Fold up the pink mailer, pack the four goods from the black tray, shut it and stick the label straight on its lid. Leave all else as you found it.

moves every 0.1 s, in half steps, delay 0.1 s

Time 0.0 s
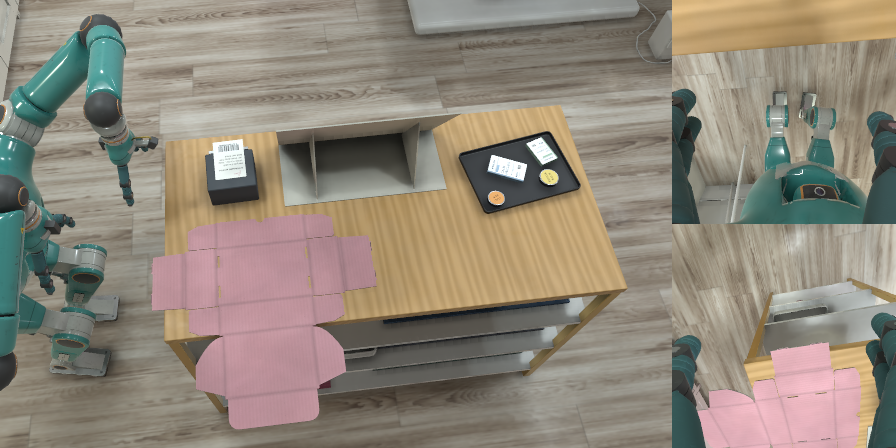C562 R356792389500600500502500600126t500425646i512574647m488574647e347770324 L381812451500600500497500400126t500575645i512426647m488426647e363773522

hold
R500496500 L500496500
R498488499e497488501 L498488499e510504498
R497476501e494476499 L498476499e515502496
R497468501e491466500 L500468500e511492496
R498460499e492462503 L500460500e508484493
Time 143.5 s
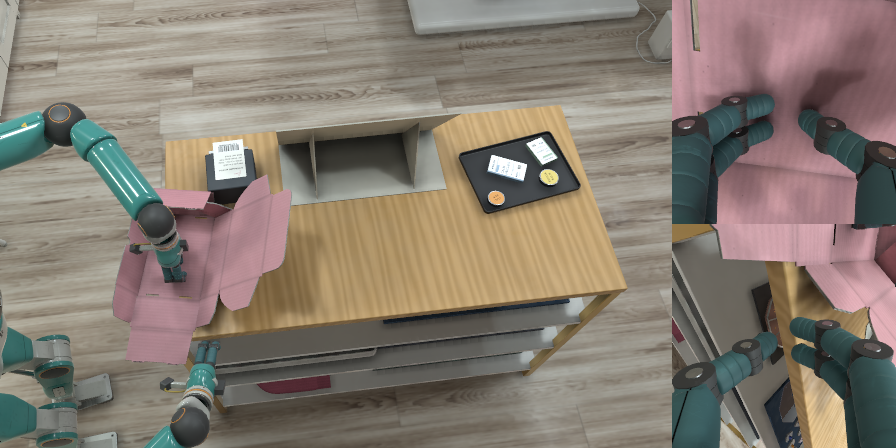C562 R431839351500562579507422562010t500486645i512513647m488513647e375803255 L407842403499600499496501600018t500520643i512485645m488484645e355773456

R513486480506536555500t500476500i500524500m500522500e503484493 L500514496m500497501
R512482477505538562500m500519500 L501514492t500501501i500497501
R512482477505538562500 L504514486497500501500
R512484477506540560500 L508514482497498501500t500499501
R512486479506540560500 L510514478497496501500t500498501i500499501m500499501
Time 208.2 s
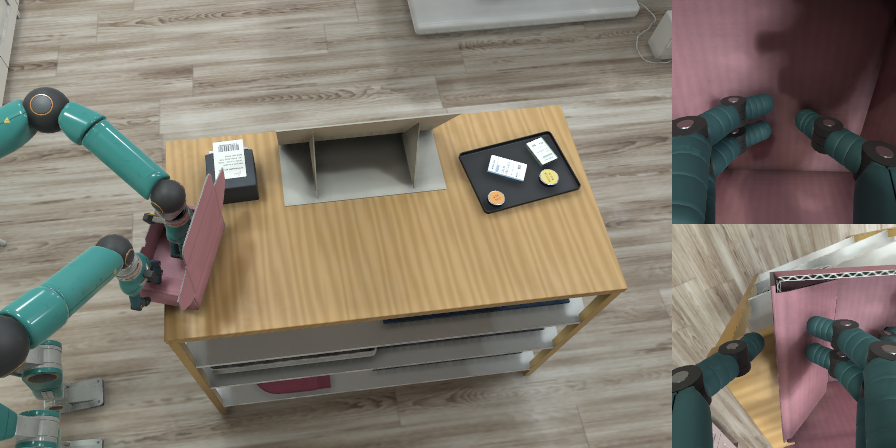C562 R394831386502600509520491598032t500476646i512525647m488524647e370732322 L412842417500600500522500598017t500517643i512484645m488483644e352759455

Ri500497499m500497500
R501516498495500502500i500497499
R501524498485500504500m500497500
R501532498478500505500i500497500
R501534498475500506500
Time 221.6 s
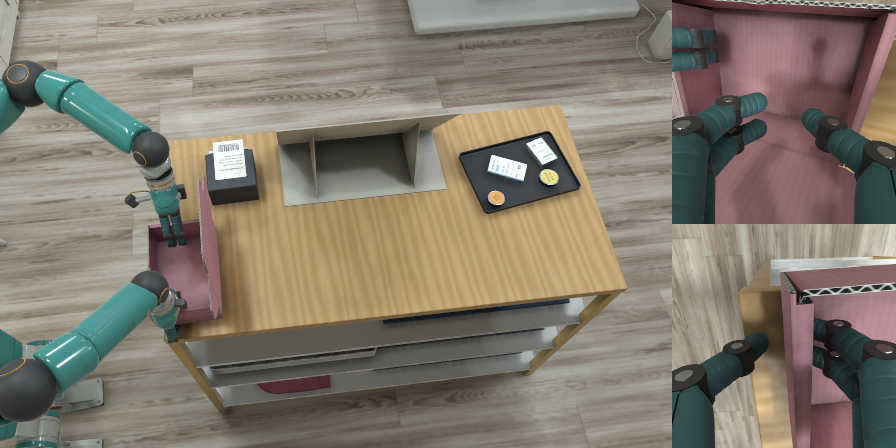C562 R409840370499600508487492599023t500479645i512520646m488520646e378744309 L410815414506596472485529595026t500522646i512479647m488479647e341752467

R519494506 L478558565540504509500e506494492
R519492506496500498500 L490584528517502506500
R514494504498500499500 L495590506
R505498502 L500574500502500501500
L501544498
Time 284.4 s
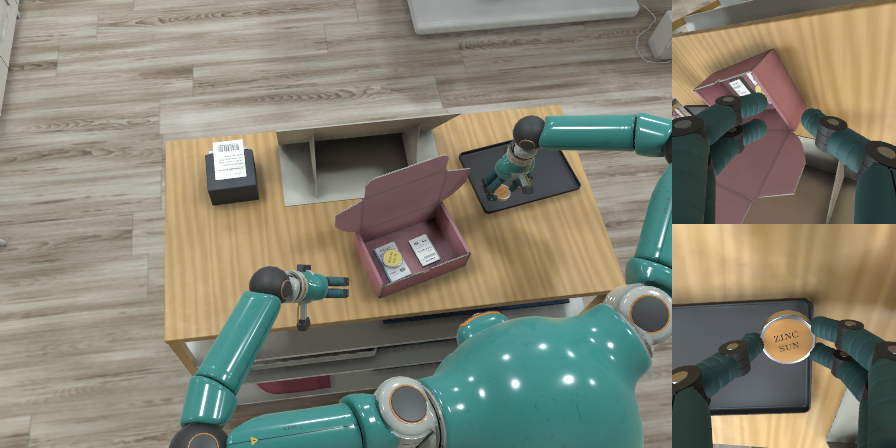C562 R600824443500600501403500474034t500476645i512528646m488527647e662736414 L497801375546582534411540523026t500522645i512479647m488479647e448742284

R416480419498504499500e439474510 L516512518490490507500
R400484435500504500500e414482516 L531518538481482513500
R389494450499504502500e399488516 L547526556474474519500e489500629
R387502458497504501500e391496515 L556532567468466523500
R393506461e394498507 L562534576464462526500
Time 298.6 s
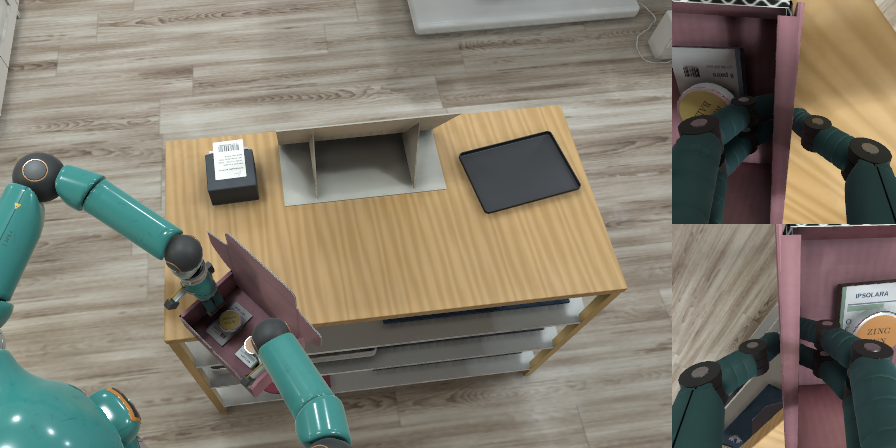C562 R466830339496600503428495569003t500491644i512512646m488512646e495737277 L428830377504600496429505570004t500511645i512490646m488490646e361751409

B493522483
B493521484
B493520485
B494519486
Rt500519490i500481492m500482492 B495517487
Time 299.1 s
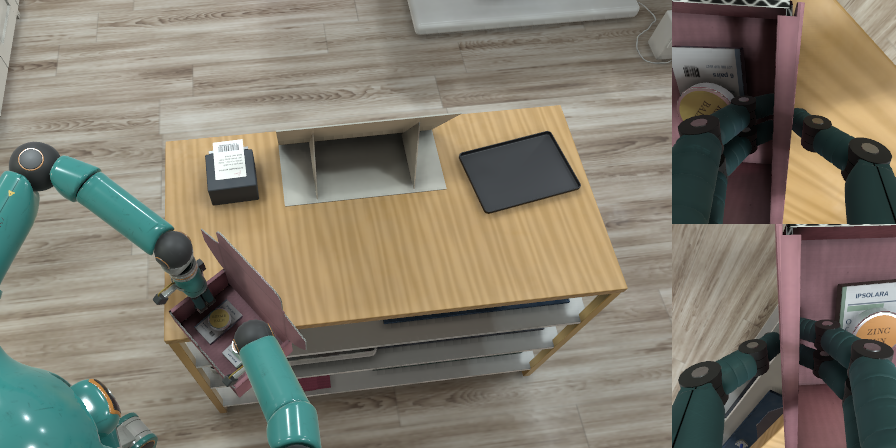C562 R459831339496600504432495573003t500491644i512512646m488512646e483737274 L423831379503600496433505574004t500511645i512490646m488490646e358751415

B495515488
B495514490
B496513491
B496512491
B497510492
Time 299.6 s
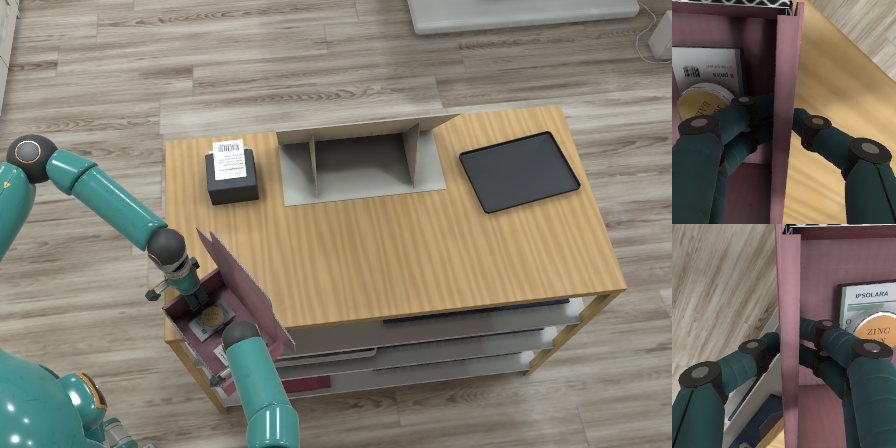C562 R454830339497600504435495576003t500491644i512512646m488512646e475737273 L419830380503600496436505577004t500511645i512490646m488490646e356751419

B497508494
B498506495
B498505496
B499504497
hold
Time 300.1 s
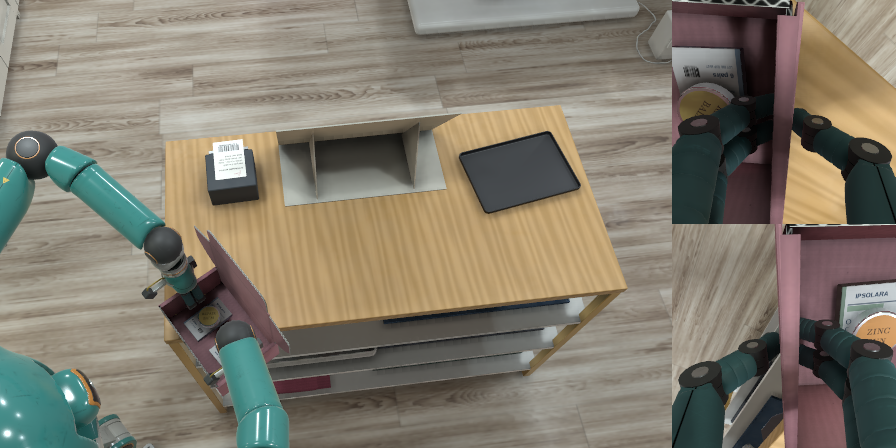C562 R451831339497600504437495578003t500491644i512512646m488512646e471737273 L418831381503600496438505578004t500511645i512490646m488490646e355751421

B500501499
B499502498
B499505496
B499508494
B498511491
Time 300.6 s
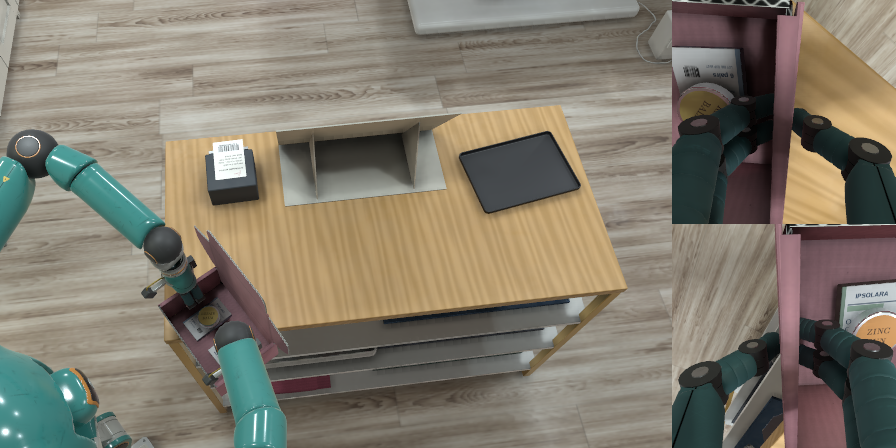C562 R451830339497600504438495578003t500491644i512512646m488512646e470737273 L417830381503600496439505579004t500511645i512490646m488490646e355751422

B498514489
B497517486
B497520484
B497522482
B496525480
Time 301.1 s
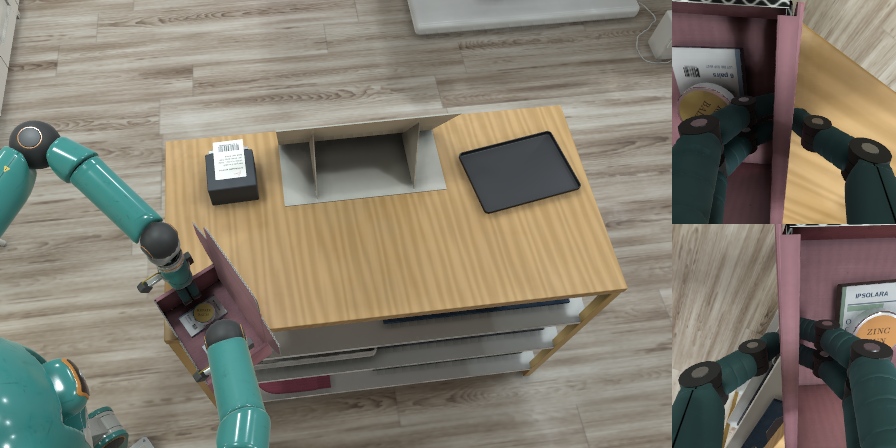C562 R446830340497600504442495581003t500491644i512512646m488512646e463737273 L415830384503600496443505582004t500511645i512490646m488490646e355751427

B496527478
B496529476
B496531474
B495533473
B495535472
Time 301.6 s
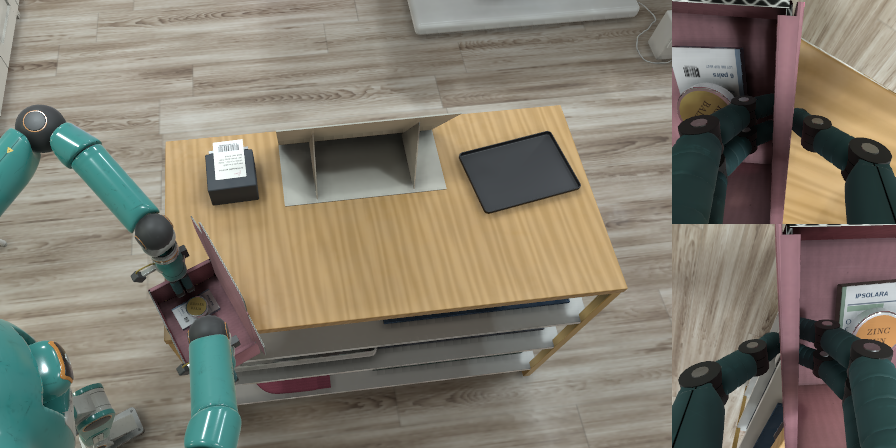C562 R439831342497600504449495586003t500491644i512512646m488512646e450737274 L412830389502600496450505587004t500511645i512490646m488490646e356751437

B495536471
B495537469
B495538468
B494539468
B494539468
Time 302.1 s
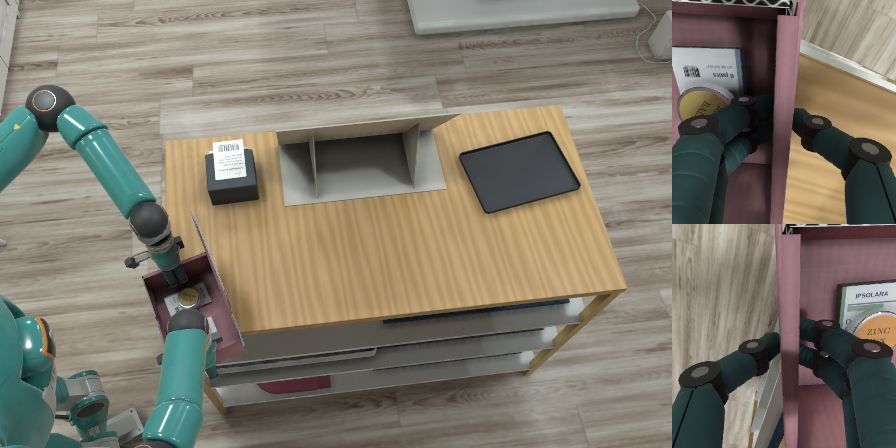C562 R429831345498600505460495591003t500491644i512512646m488512646e433737276 L408831395502600495460505592004t500511645i512490646m488490646e358751449

B495539468
B495539468
L502500501 B494539468
B494539468
B495539469
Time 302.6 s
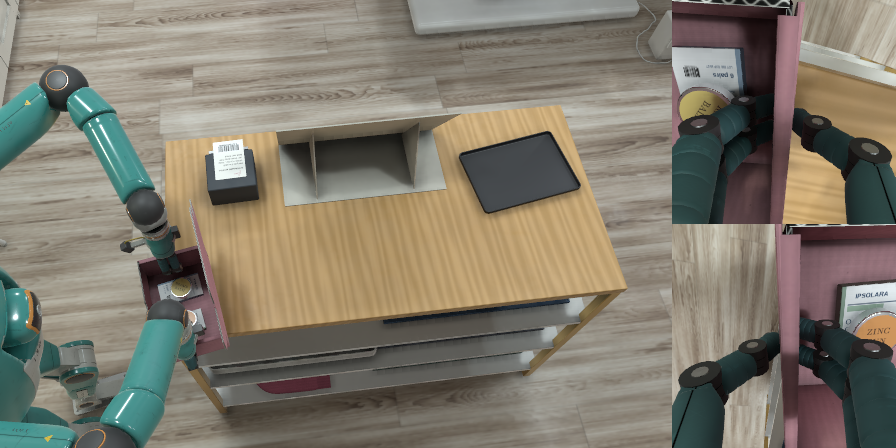C562 R420831350498600505471495596003t500491644i512512646m488512646e415737281 L405831402501600495472505596004t500511645i512490646m488490646e361751462

B495538469
B495536470
B495534472
B495533473
B496531474
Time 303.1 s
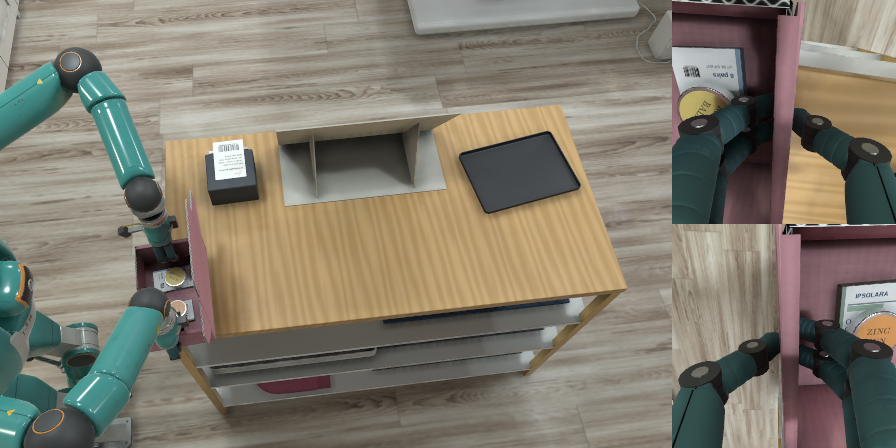C562 R412830356499600505482495598003t500491644i512512646m488512646e399737288 L403830409501600495483505598004t500511645i512490646m488490646e366751474

B496529476
B496527478
B496525480
Lt500480490m500519490 B497522482
B497520484
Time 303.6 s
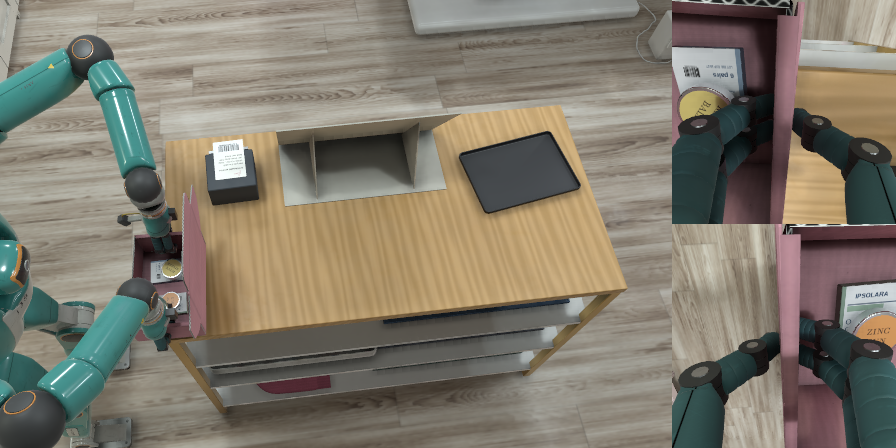C562 R406830361499600505491495599003t500491644i512512646m488512646e387737295 L402830415500600495491505600004t500511645i512490646m488490646e371751483

B497517486
B498514488
B498511490
B499508493
B499505496
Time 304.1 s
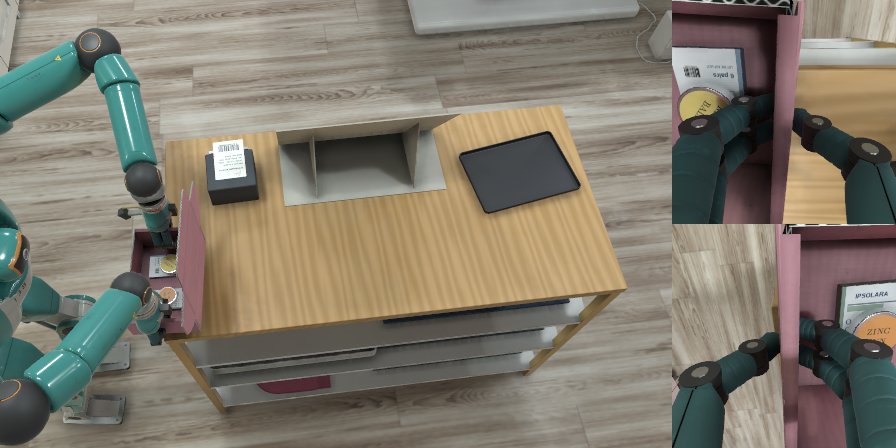C562 R403830364500600505495495600003t500491644i512512646m488512646e380737299 L401830418500600495496505600004t500511645i512490646m488490646e374751487

hold
hold
hold
hold
hold
